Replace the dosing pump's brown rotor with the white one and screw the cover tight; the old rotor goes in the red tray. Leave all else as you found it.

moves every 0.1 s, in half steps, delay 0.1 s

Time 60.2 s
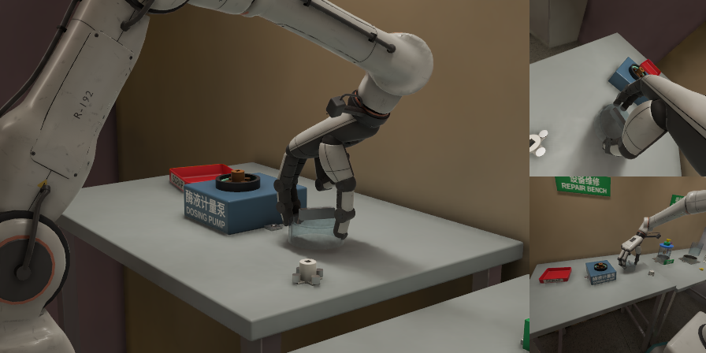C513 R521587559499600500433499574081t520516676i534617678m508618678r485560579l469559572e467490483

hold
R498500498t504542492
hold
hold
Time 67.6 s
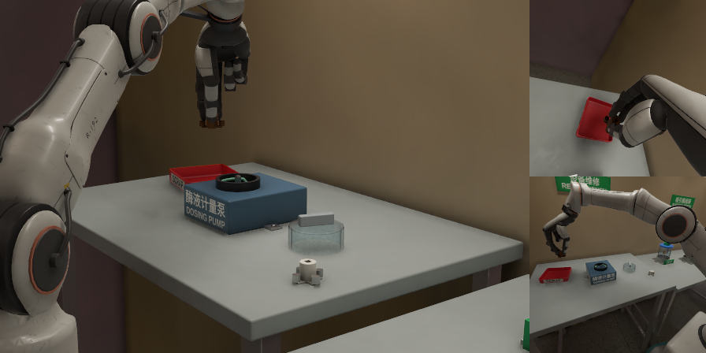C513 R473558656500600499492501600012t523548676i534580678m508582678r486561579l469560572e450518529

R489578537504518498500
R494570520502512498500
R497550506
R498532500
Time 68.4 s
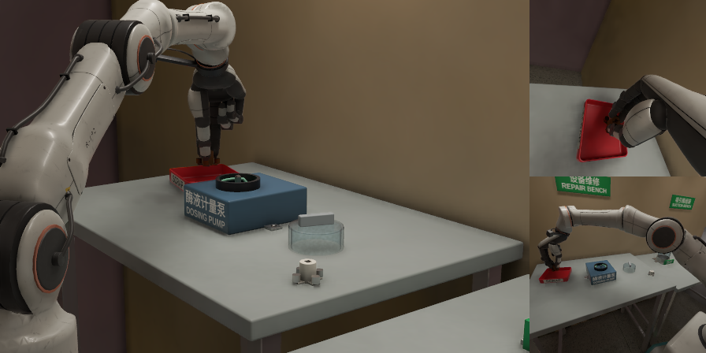C513 R470577664500600500504500600012t522548676i534580678m509582678r486561579l469560572e448519530

R500500496m499485493
R500506496t500526491
R500514498
R500528498
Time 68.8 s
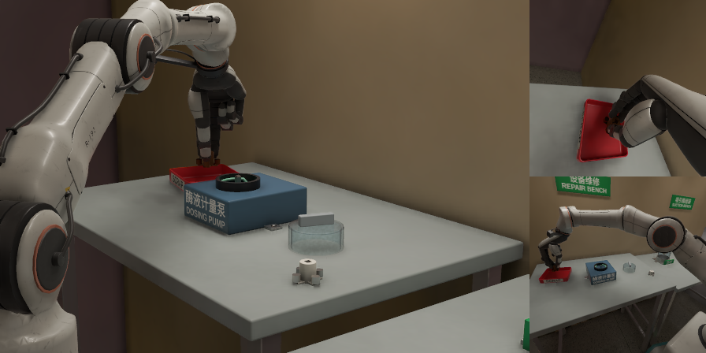C513 R470578663500600500504500600013t522547676i533580678m508582678r486561579l469560572e448519530

R498540496
R498538496
R498526498
R500516498t500530489i498487495m499484492
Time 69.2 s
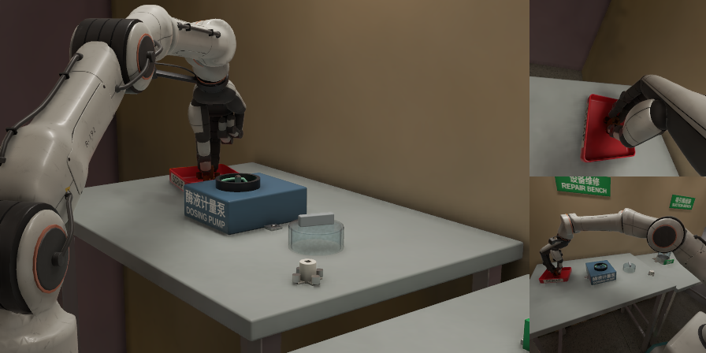C513 R470586663500600500504500600013t522547676i533580678m508582678r486561579l469560572e448519530

R500512496t499526491i498489496m500486493
R500508496i498490496
Rt500530489i497488496m500484492
Rt501533487i497486495m499482491
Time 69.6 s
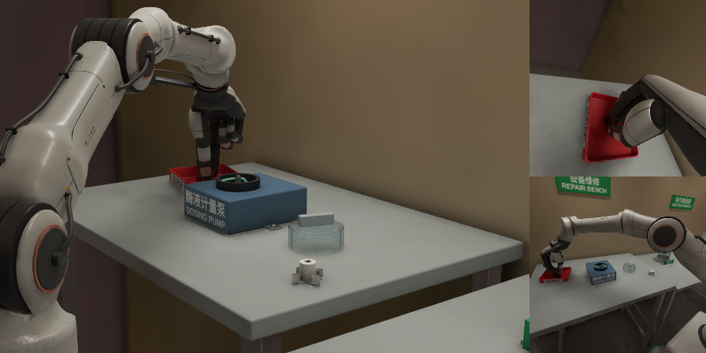C513 R470588664500600500504500600013t521547676i534580677m509582678r486561579l469560572e448519530

Rt501537485i496484494m498480490
Rt501528489i497488495m499484492
R500508498t500510498i499496499m500495498
R500508500t500499500i500501500m501501500
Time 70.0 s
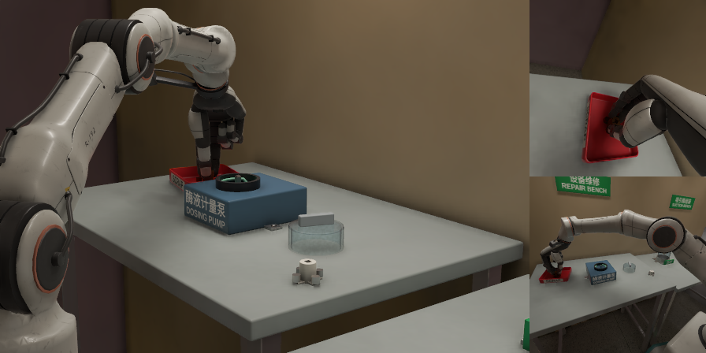C513 R470588664500600500504500600013t521547676i534580678m509582678r486561579l469560572e448519530

R500508500t500498500i500502500m500502500
R500510500t500498500i500502500m500502500
Rt500498500i500502500m500502500
Rt500494500i500507500m500507500r500499502l500499502
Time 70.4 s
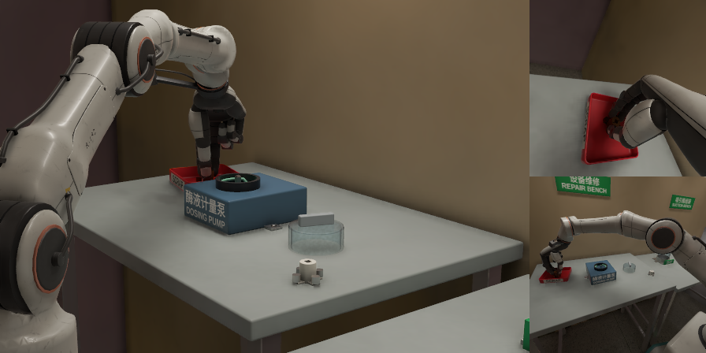C513 R470588664500600500504500600017t521545676i534582678m509584678r486561579l469560572e448520531

Ri500510500m500508500l501496504
Rt500493501i499507500m500508500r500499507l501498505
R500506496t500491502i499505500m500509501r500496507l501498508
R500494496t501488501i500507500m500514501r500498509l501499507
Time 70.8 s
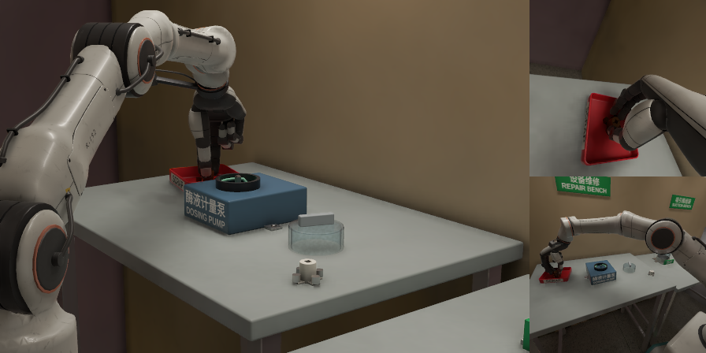C513 R470588664500600500504500600029t521540676i534591678m509589676r486559584l469557576e448520531

R500478496t501484500i500512500m500522502r500500505l501499505
R503450494t500484500i500516501m500526501r500501505
R505424484t500491500i500512500m500511500r500500503l500500502
R512414459500498500500t500498500m500499500l500500502
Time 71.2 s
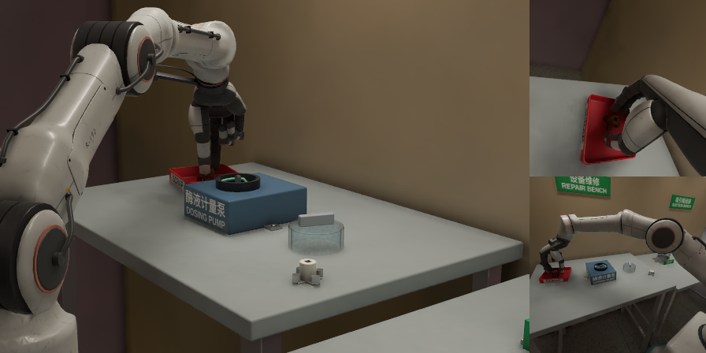C513 R471582664500600500504500600067t521522677i534606678m509615678r486558592l470556583e448518529

R518422433500494500500r500499502
R526440412500492500500
R533460397500490500500
R534482391498488502500
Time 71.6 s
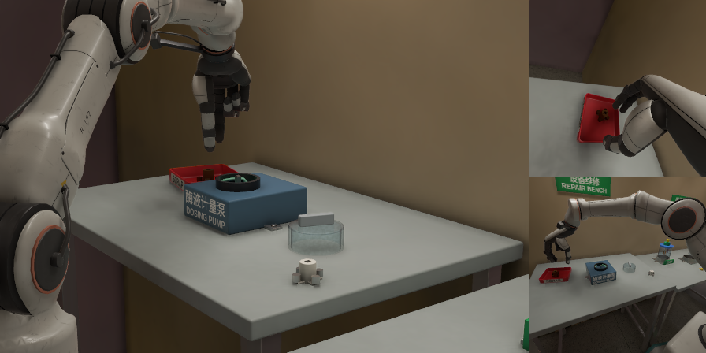C513 R475567649501600501499499600067t522522677i534610678m509611678r486557594l469556584e448501514

R534492389498488502500
R534498389498488502500
R534498391498488502500
R534500389496488500500
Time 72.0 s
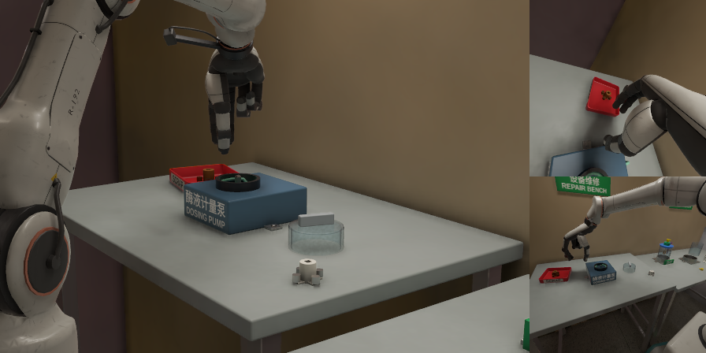C513 R482566629500600502492498600066t522522677i534610678m509610678r486557594l469556584e448491501

R534500389496488500500
R536500389496488502500
R536500389496488502500
R534500389496488502500
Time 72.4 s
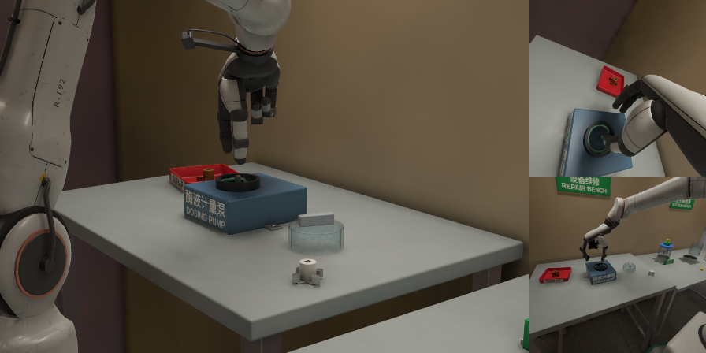C513 R490566603501600502482499598066t522522677i534610678m509610678r486557594l469556584e446483483

R532498390498488502500
R534498389496488502500
R536500389496488500500
R534500391496488500500
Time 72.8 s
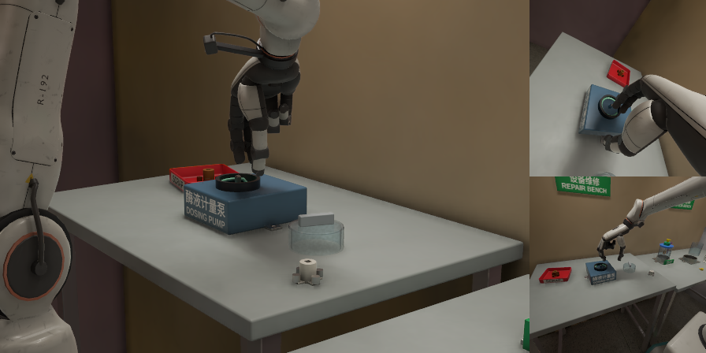C513 R497566579500600502473499596066t522522677i534610678m509610678r486557594l469556584e443480472

R534500391496488502500
R534500389496488502500
R534500391496488502500
R534500393496488502500
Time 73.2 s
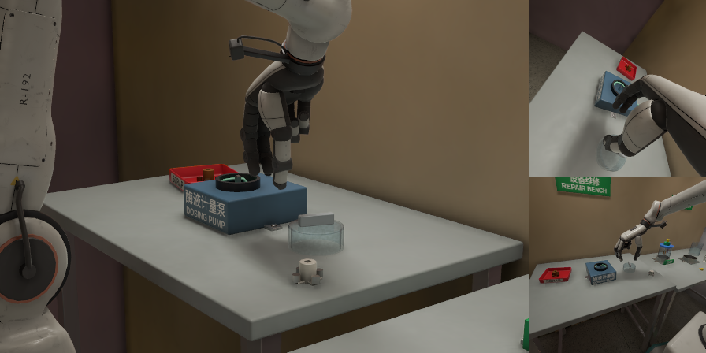C513 R505566556501600502465498594066t522522677i534610678m509610678r486557594l469556584e440479465

R536504391496488502500
R536512391496488502500
R534522395496488502500
R528536412496490502500
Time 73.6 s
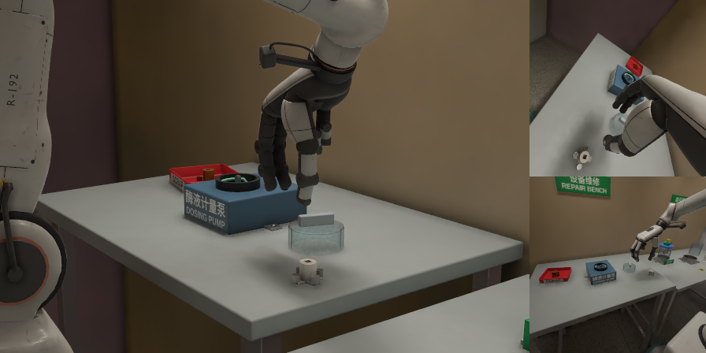C513 R512567533500600502457498590066t522522677i534610678m509610678r486557594l469556584e440479463

R520546434496492502500
R511542463496494500500
R506532482496496500500
R501516494
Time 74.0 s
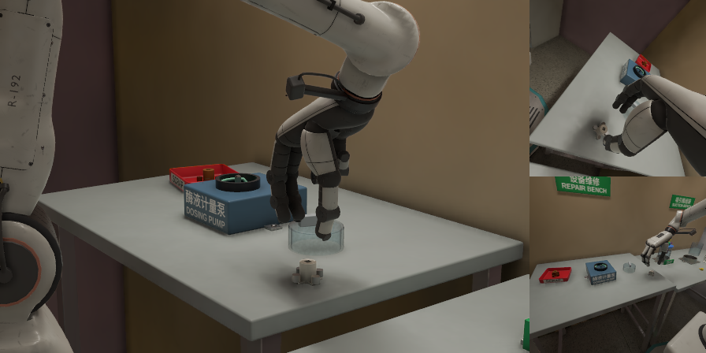C513 R516575522500600502453499588066t522522677i534610678m509610678r486557594l469556584e443479463

hold
hold
hold
hold
hold
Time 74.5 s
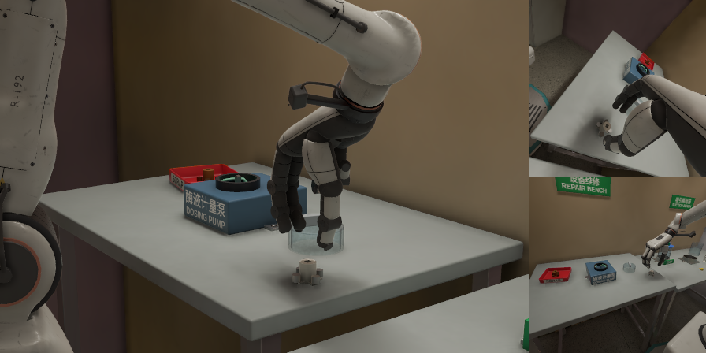C513 R516577521500600500452500588066t522522677i534610678m509610678r486557594l469556584e444479463

R500500502
hold
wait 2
R498514498500498500500t500505500i500495500m500495500
R498532496t500511500i500489500m500489500
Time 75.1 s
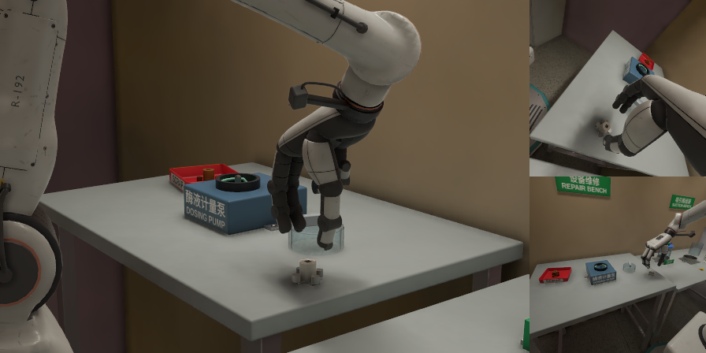C513 R516578521500600500452500588066t522523677i534610678m509610678r486557594l469556584e445479463

R501540494t500511500i500488500m500488500
R501538494t500510500i500488500m500488500
R498530496t500510500i500488500m500488500
R498520498t500510500i500488500m500488500
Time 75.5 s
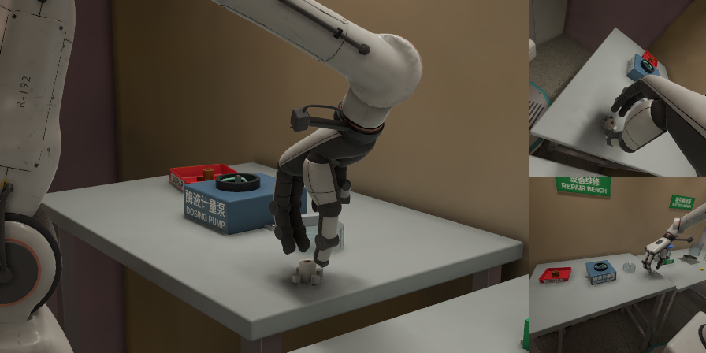C513 R516586520500600500451500587039t522535677i534595678m509596678r486557594l469556584e448480464

R500508498t499510500i500488500m500488500
Rt499511500i500495500m500495500
Rt500510500i500495500m500495500
Rt501505498i499497499m500496498r500500499
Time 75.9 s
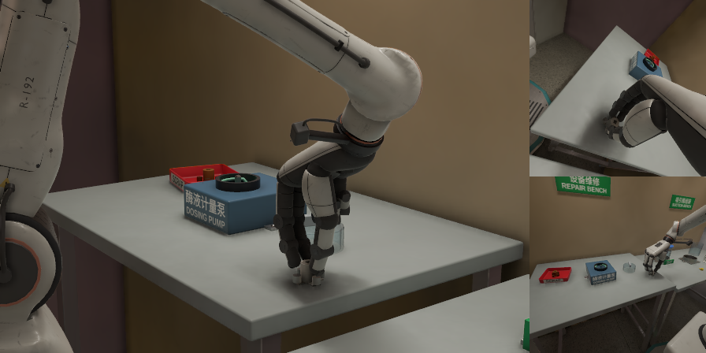C513 R516588520500600500451500587017t521546677i534583678m509585678r486557594l469556584e449480464

R498500500500498500500t502518493i497489496m499488494r500500496l501500497
Rt504532486i496483493m499482491l501501496
Rt503528489i498487494m499486493r500500496
Rt502524491i498488495m499488494r500500496l501501496
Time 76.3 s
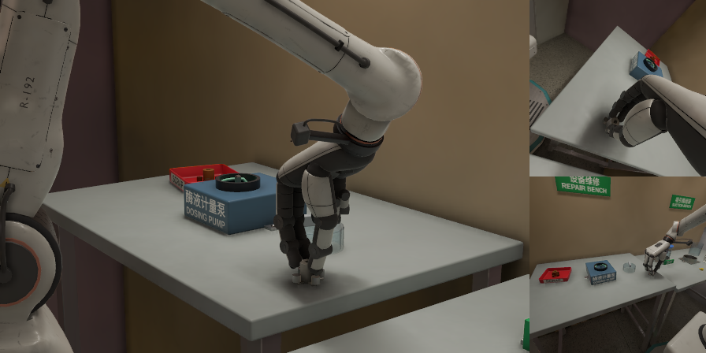C513 R516588520500600500450500587013t522548676i533582678m509583677r486557590l470556581e449480464

Rr500500496
Rr500500496l501501497
Rr499501496l500501497
hold
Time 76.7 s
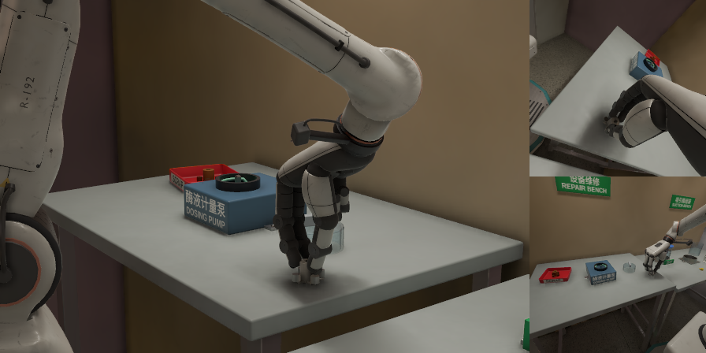C513 R516588520500600500450500587013t522548676i533582677m508583677r486557586l470557577e449480464

R500496498r500501496l500501497
R500488498
R500476500t501524492r500501497l500501497
R498454504
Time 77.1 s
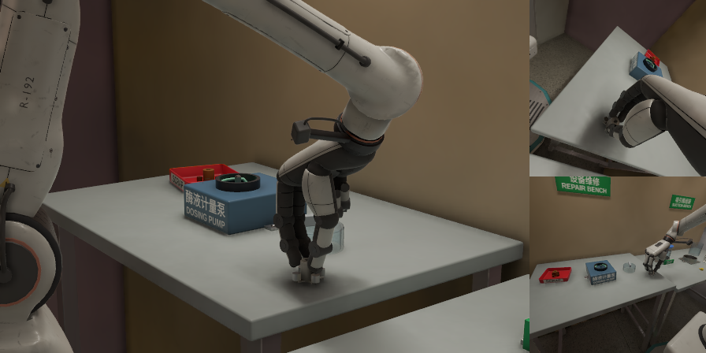C513 R516587520500600500450500587013t522548676i533582677m508583677r486558582l470559574e448480464

R495434512r499502498
R489422529500498500500t501526490m500487494
R484422549500496500500t501530488i497486494m500485493r499502499
R476436570498494500500t502533486i497484494m499483492r500502499
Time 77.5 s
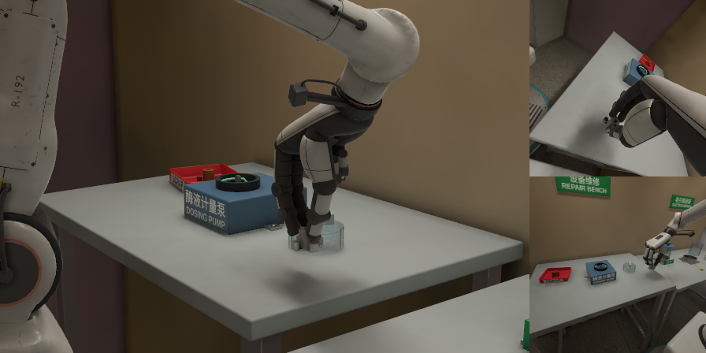C513 R515572525500600500450500586013t522548676i533581677m509583677r486560580l469559572e443479463

R468452586500494502500t502535485i497483493
R465474595500494502500
R465488597502494500500t502534486m500482491
R465496599502494500500
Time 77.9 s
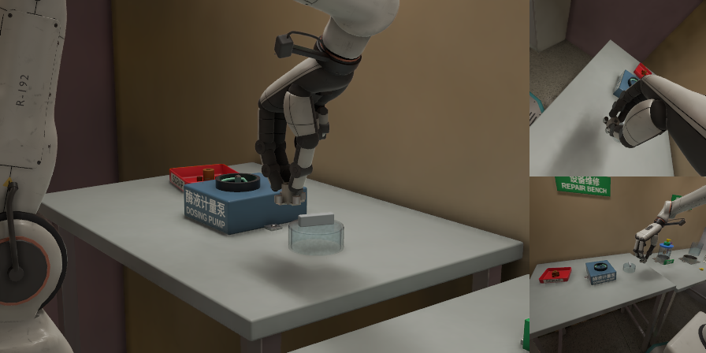C513 R509564541500600499446501584012t522549675i534581677m508583677r486561579l469559572e444480466

R465498599504494500500
R465502599504494500500
R465502597504494500500
R465500599504496500500
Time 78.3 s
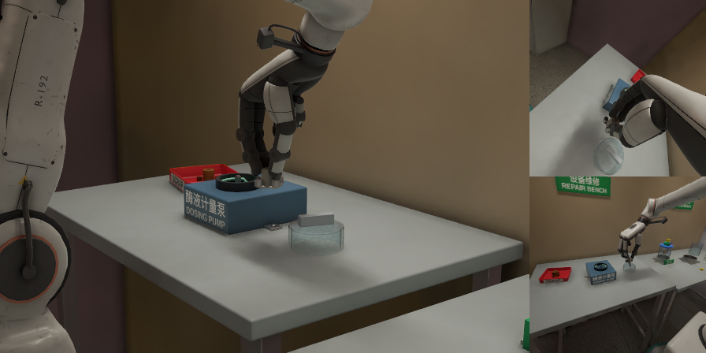C513 R500563565500600498442501581012t522549675i534581677m509583677r486561579l469559572e449482476

R467500599504496498500
R467502597504494498500
R465504597504494500500
R470508584t501533486
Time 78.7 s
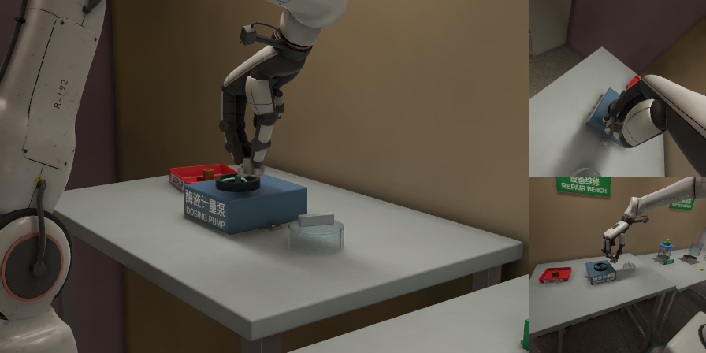C513 R493564587500600498438501579012t522549675i534581677m509583677r486561579l469559572e453487488

R476510568
R486514541
R495516516
R502510502
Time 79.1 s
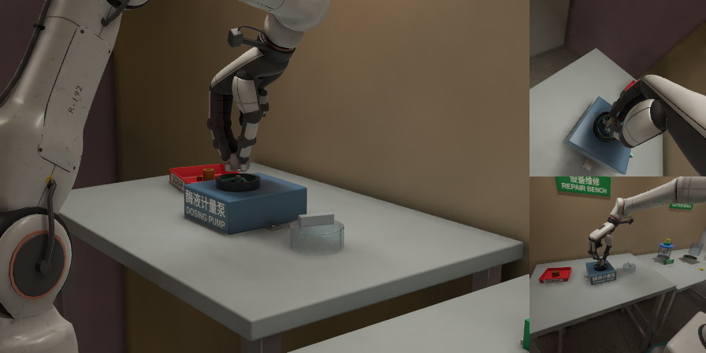C513 R488566600500600499438501578012t522549675i534581677m509583677r486561579l469559572e454490494

Rt500530488i497484494m499483492
Rt499523492i497488496m499486494
Rt499522492i497489496m500487494
hold
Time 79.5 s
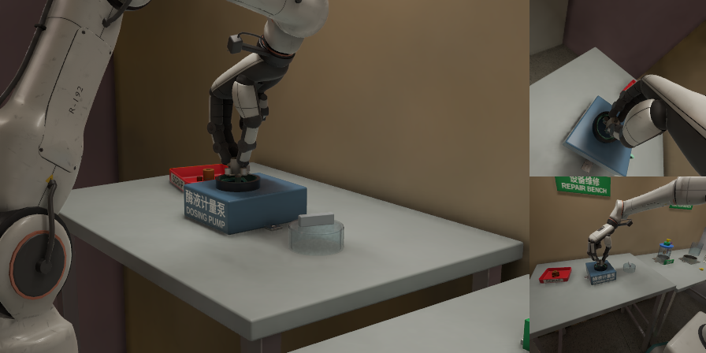C513 R488567600500600500438500578013t522548675i534581677m508583677r486561579l469559572e454490494

hold
hold
R500498496
hold
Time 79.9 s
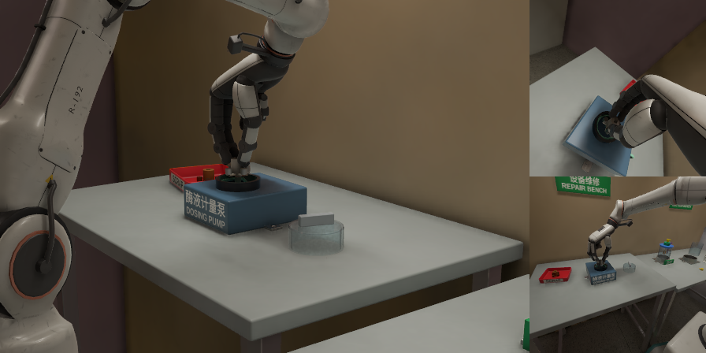C513 R488567600500600500438500578013t521548675i533581677m509583677r486561579l469559572e454490494

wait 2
R500500498
R500504498500502500500
R498508496
R498508496
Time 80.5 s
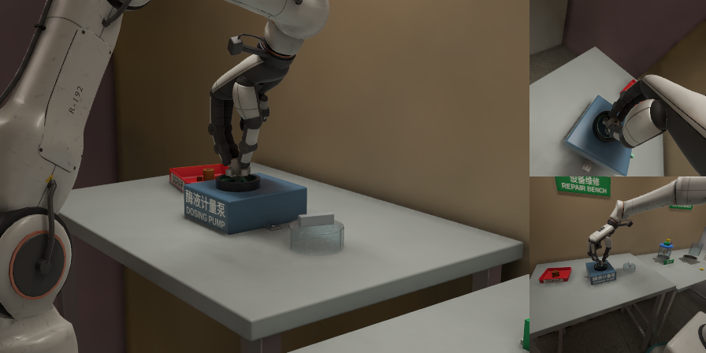C513 R488568600500600500438500579013t521548675i533581677m509583677r486561579l469559572e454489494

R500512498t500525491i498488495m499486493
R500516498t500529490i497486495m499484493
R500520496t501532487i497485494m499483491
R500522496t501534486i497484494m499482491
